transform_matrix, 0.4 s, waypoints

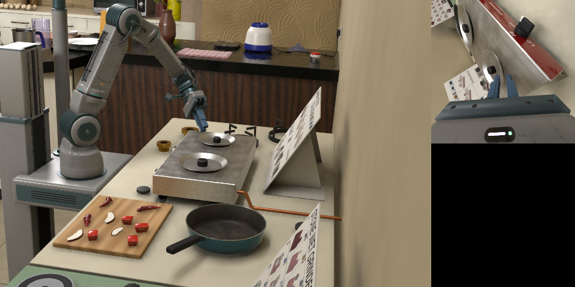R 429 216 119, 52 -59 -62, -41 47 -78, 13. Base. Camera 862 -1668 719, -19 93 -32, 98 22 4
matrix: -0.753 -0.408 0.516 0.429 -0.658 0.469 -0.589 0.216 -0.002 -0.783 -0.622 0.119; gripper: 0.013
base: 0.000 0.000 0.000

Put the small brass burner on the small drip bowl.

matrix: -0.801 -0.518 0.300 0.357 -0.598 0.696 -0.397 0.232 -0.003 -0.497 -0.868 0.125
